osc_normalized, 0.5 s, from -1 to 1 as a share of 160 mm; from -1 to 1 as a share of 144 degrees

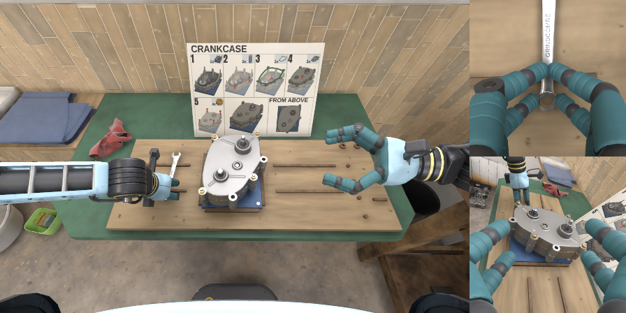R 365 -190 253, 26 93 -27, 93 -16 34, 70, tips 18 -43 129, 19 43 130, -19 43 129, -19 -43 130. L 398 197 40, 34 -2 -94, -5 -100 0, 0, tips 19 7 130, 19 -7 130, -19 -16 131, -19 15 131. Base. Head 0 55. Camera 124 -1 605, 57 0 -82, 0 -100 0

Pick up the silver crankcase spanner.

[0.000, 0.000, 0.000, 0.000, 0.000, 0.000, -0.25, 0.000, 0.000, 0.000, 0.000, 0.000, 0.000, 0.000, 0.000, 0.000, 0.000, 0.000, 0.000, 0.030, -0.003, 0.002, 0.000, 0.000, 0.000, 0.60, 0.000, 0.105, 0.011, 0.000, -0.118, 0.014, 0.000, -0.069, 0.012, 0.000, 0.078, 0.012, 0.000, 0.000, 0.000, 0.000, 0.000]
